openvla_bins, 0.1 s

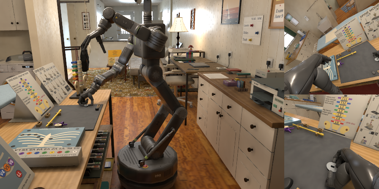R -397 89 1664, 9 97 -21, -99 6 -14, 15, tips 17 25 106, 18 66 107, 6 44 73, -10 40 65, -21 39 58. L -273 -244 1343, 4 97 24, 96 -11 28, 96, tips 15 12 123, 21 -106 124, 4 -106 125, -13 -107 122, -28 -104 102. Base. Camera 1297, -2 -96 -27

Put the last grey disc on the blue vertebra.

127 120 129 128 128 128 0 128 130 127 128 128 128 128 128 127 128 128 127 129 128 127 128 128 128 128 128 128 255 128 128 128 128 128 128 128 128 128 128 128 128 128 128 128 128 128 128
